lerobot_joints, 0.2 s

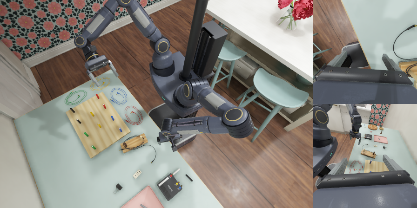R joints 8 28 11 90 36 75 57, 463 -59 322, -15 86 -49, 94 28 21, 110. L joints 74 39 60 132 -77 57 -67, 286 324 48, -8 4 -100, 94 -32 -9, 110. Torso joints 582. Camera 507 564 1043, -24 -44 -87, -88 48 0
{"right_j1.pos": 7.5, "right_j2.pos": 27.7, "right_j3.pos": 11.3, "right_j4.pos": 89.8, "right_j5.pos": 36.5, "right_j6.pos": 74.6, "right_j7.pos": 57.2, "right_grip.pos": 100, "left_j1.pos": 73.7, "left_j2.pos": 39.0, "left_j3.pos": 59.5, "left_j4.pos": 131.6, "left_j5.pos": -76.6, "left_j6.pos": 57.5, "left_j7.pos": -67.1, "left_grip.pos": 100, "t1.pos": 582.0}

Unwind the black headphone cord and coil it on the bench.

{"right_j1.pos": 7.5, "right_j2.pos": 27.8, "right_j3.pos": 11.3, "right_j4.pos": 89.9, "right_j5.pos": 36.5, "right_j6.pos": 74.6, "right_j7.pos": 57.2, "right_grip.pos": 100, "left_j1.pos": 76.7, "left_j2.pos": 45.8, "left_j3.pos": 65.8, "left_j4.pos": 131.0, "left_j5.pos": -89.7, "left_j6.pos": 60.3, "left_j7.pos": -78.1, "left_grip.pos": 100, "t1.pos": 582.5}
